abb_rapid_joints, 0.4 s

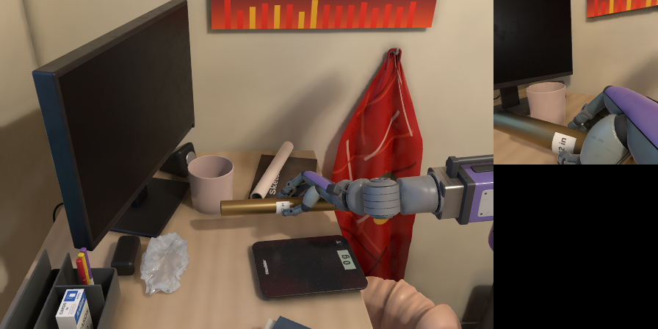R joints -90 85 19 114 46 -58, 171 671 95, 11 73 -68, 94 15 30, 29, tips 15 23 122, 21 67 123, 4 67 123, -13 62 119, -27 63 108. Torso joints 692. Camera -685 787 699, 86 -3 -51, -3 -100 0
MoveAbsJ [-90.0,85.0,18.6,114.5,45.6,-58.0], vmax, fine, tool0;
g_MoveTo 28.7;
Set_thumb [15.2,23.2,122.0];
Set_index [20.7,66.8,123.2];
Set_middle [3.7,66.8,122.8];
Set_ring [-13.0,61.7,119.4];
Set_little [-27.4,63.2,107.7];
Set_torso [691.6];

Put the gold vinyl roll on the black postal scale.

MoveAbsJ [-87.2,83.0,2.8,103.4,26.4,-52.1], vmax, fine, tool0;
g_MoveTo 14.2;
Set_thumb [16.4,41.9,116.7];
Set_index [20.2,55.8,120.2];
Set_middle [3.9,62.2,121.5];
Set_ring [-12.4,58.8,119.1];
Set_little [-27.3,63.1,107.7];
